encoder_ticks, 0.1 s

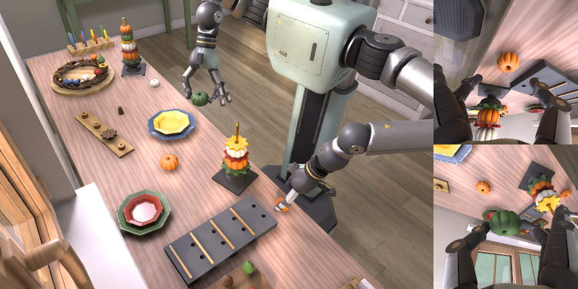R joints 127 41 -98 131 -72 9 62, 473 -95 277, 37 21 -91, -53 85 -2, 51, tips 0 -36 145, 23 89 140, 0 33 146, -23 78 145. L joints 90 76 -101 130 -57 0 -16, 423 236 62, 16 -39 -91, 93 38 0, 86, tips 0 53 145, 23 -103 129, 0 -50 147, -23 -102 129. Torso joints 663. Base. Camera 977 560 839, -48 -55 -68, -75 66 -1
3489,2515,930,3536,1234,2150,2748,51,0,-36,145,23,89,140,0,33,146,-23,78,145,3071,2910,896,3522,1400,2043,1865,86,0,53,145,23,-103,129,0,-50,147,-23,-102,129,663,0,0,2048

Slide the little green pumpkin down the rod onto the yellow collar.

3521,2412,924,3510,1266,2163,2830,37,0,-27,143,23,89,140,0,19,144,-23,78,145,3071,2910,896,3522,1400,2044,1864,86,0,53,145,23,-103,129,0,-50,147,-23,-103,129,663,0,0,2048
